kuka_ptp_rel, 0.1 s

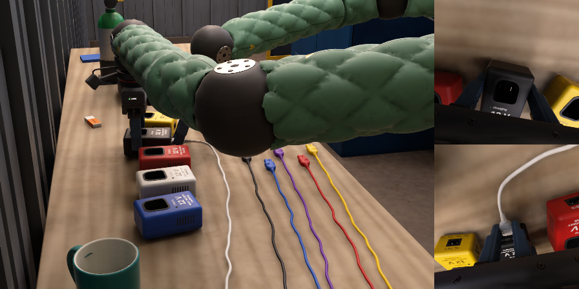R joints 85 11 -95 79 -106 66 -144, 893 184 31, 28 20 -94, -58 81 0, 18. L joints 78 33 -81 72 80 -89 -107, 964 234 32, 0 0 -100, 58 -82 0, 64. Torso joints 648. Camera 231 1052 479, 50 -77 -39, -84 -54 0

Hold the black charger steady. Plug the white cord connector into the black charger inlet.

R: GRIP(38.1)
L: GRIP(84.3)
